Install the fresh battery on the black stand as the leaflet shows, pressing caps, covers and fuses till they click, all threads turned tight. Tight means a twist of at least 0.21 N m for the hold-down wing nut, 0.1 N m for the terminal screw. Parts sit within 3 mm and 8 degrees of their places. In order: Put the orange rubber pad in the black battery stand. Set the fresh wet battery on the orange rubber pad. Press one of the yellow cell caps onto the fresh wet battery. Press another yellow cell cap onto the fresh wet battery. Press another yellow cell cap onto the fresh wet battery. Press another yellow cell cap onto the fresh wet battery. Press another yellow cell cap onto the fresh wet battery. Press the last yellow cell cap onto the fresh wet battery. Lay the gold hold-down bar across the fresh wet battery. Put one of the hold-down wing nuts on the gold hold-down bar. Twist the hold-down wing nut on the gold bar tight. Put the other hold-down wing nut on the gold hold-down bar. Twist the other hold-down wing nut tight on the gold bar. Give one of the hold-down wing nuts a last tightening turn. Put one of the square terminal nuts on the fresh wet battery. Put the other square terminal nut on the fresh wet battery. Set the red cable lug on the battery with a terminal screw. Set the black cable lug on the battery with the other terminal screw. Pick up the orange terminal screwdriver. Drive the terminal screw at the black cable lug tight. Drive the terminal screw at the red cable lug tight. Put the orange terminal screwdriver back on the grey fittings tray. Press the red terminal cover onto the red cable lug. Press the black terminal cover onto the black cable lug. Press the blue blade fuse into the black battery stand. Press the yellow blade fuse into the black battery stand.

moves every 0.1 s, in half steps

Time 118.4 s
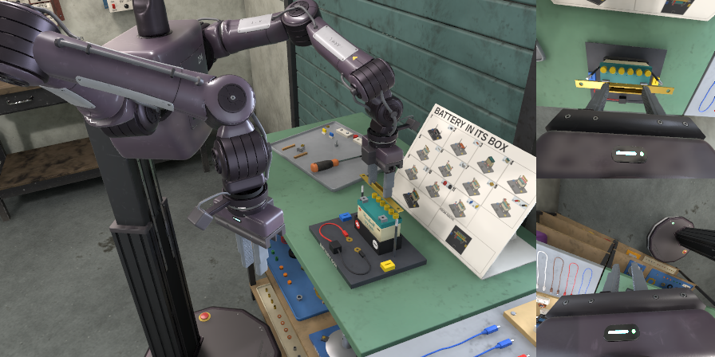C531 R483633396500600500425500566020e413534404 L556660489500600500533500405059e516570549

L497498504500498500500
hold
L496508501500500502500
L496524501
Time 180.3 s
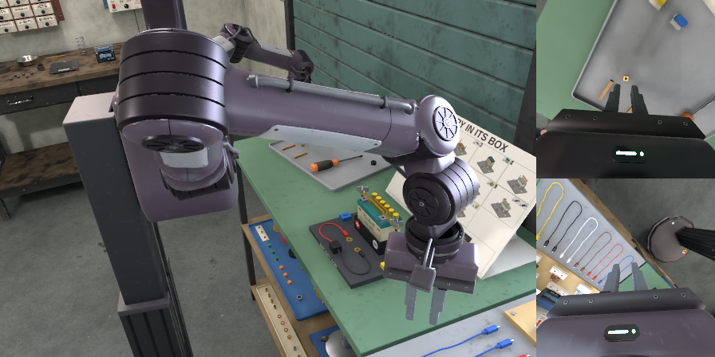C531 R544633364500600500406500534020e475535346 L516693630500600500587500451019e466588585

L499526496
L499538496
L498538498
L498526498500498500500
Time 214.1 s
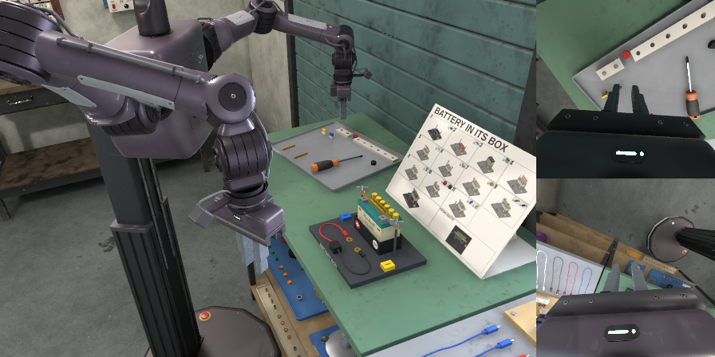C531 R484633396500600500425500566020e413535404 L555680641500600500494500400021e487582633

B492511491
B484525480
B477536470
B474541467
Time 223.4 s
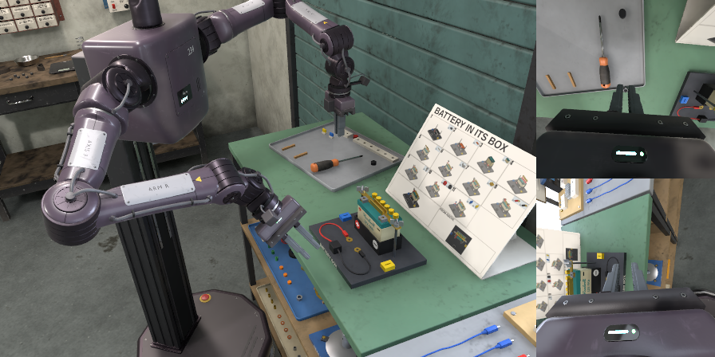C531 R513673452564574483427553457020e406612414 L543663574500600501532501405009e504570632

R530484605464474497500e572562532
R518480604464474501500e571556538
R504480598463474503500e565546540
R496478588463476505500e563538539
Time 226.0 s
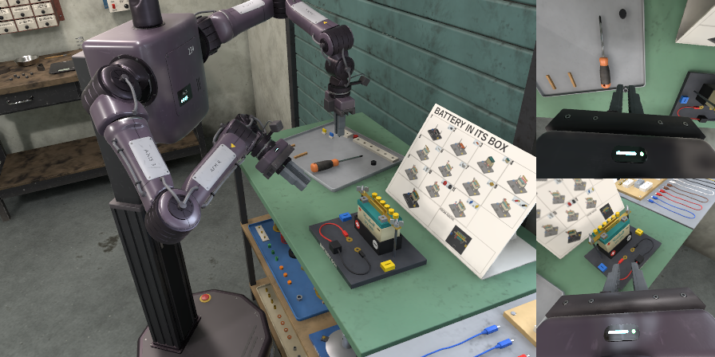C531 R513662499570561463453500412020e441633438 L543663574500600500532500405009e504570632

R536556489500546500500
R544568486502554500500
R544574486502558500500
R542574488500558500500
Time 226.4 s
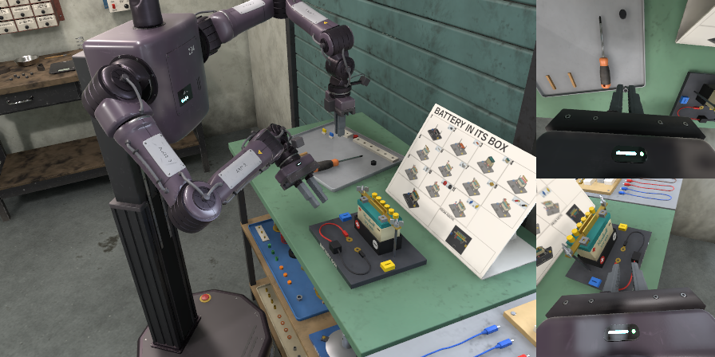C531 R522676496550562439423500437020e450637452 L543663574500600500532501405009e504570632

R540568491500552500500
R535558493500544498500
R529544496500526498500
R525534497502510500500
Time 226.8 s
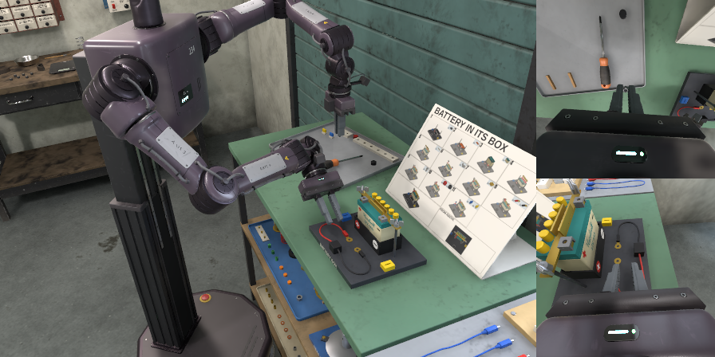C531 R531689495528561426406500465020e457638469 L543663574500600500532500405009e504570632

R523528497502502500500
R521524495
R515522492
R509518491500500498479
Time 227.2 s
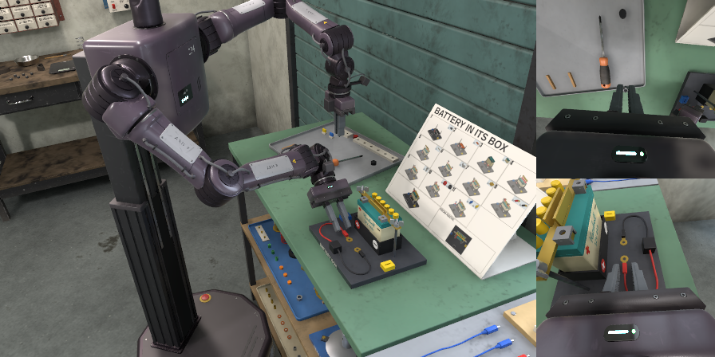C531 R536695494527562426406500466020e459637473 L543663574500600500532500405009e504570632

R503508492
hold
R496498497
hold
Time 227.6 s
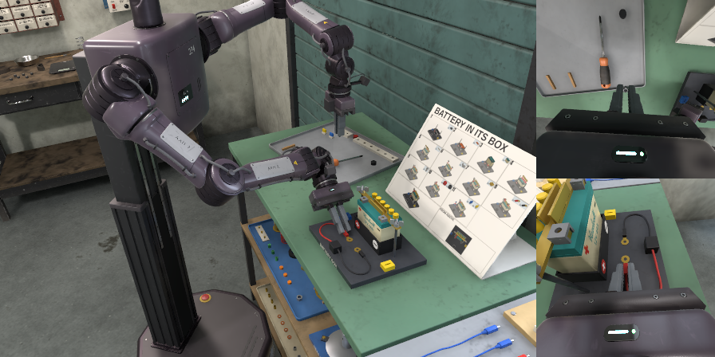C531 R536697493527561426406500466007e460637473 L543663574500600500532500405009e504570632

hold
hold
hold
R488486498500488500500
R478472499500476500500
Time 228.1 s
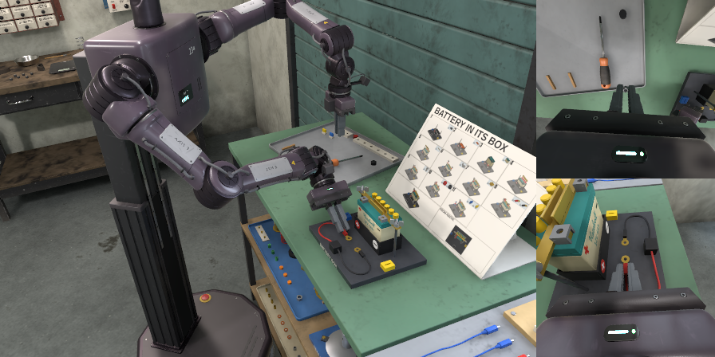C531 R535695494532561428408500460007e459637471 L543663574500600500532500405009e504570632

R476466497500468500500
R484466496500462500500
R497466495500452500500
R505464497500442500500
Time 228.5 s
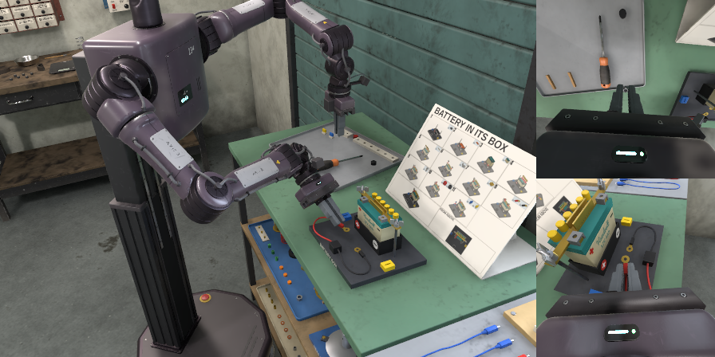C531 R533688493550561439422500437007e455635455 L543663574500600500532500405009e504570632

R507466497500440500500
R505466497500440500500 L497498495
R502466498500440500500e495414419 L493498477
R502466498502440502500e497400425 L491496452
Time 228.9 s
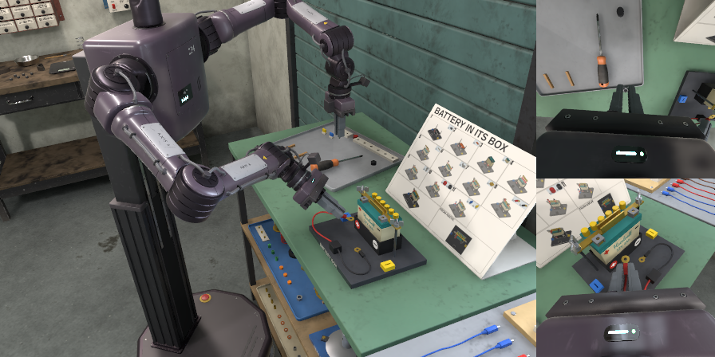C531 R534680493574561472464500407007e453619436 L543663571500600500532500405009e505570631

R500466498502440502500e497388435 L486496425
R501466496500440500500e488390444 L483498405
R498466498500438500500e471412451 L483496395
R500466500502440500500e461436458 L485496395e529482407
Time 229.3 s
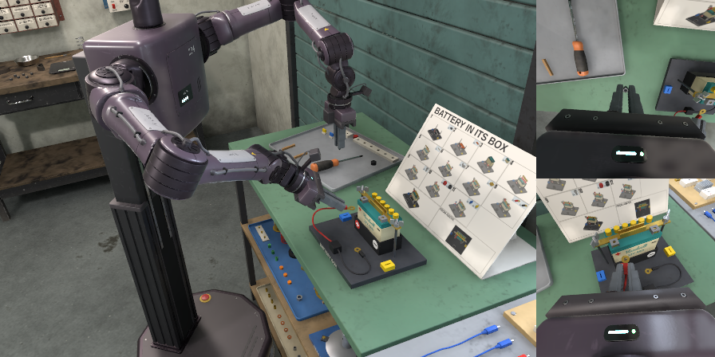C531 R535674493578562503504500400007e450597423 L540663553500600501532501405009e512569616

R509470505502450500500e473458476 L489496395e522478402
R521476509500462498500e493476493 L497494396
R531486512500478500500e513490508 L508496398
R536494513500492500500e524500516 L520498400498500500500
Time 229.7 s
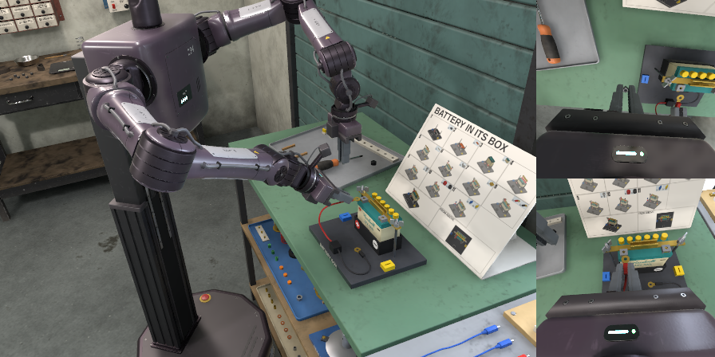C531 R540669494574562526533500405007e447590420 L541662527500600501532501405009e516567595

R530502514e528502518 L526498401
R517508508 L526498403
R505502505 L526498403
L523498410
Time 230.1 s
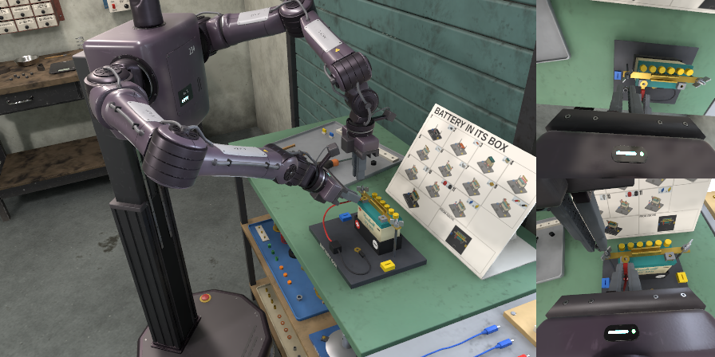C531 R544670496574562526533500406007e451591423 L547662505499600500532501405009e514570571

R498498502 L515506437
L509514467
L505512491
hold
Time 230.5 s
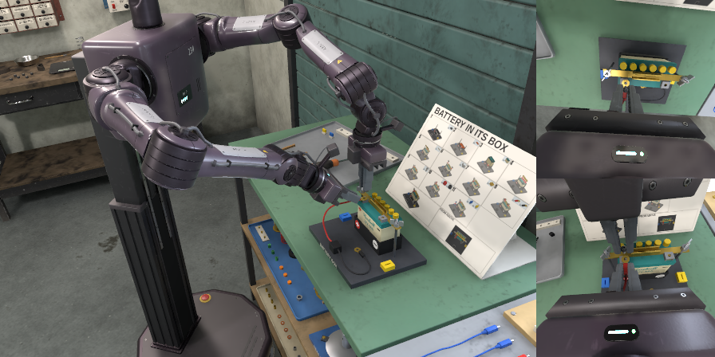C531 R544670496574562526533500406007e451591423 L549664497500600500532500405009e510574559

hold
hold
hold
hold
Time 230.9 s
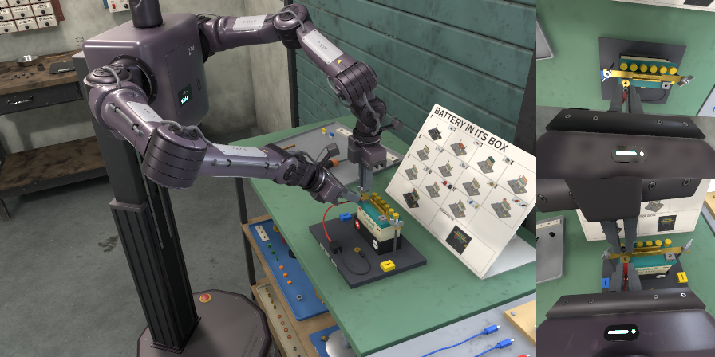C531 R544670496574562526533500406007e451591423 L549664498500600500532500405009e510574559

hold
R499498504 L495498505
hold
R497498504 L497498506
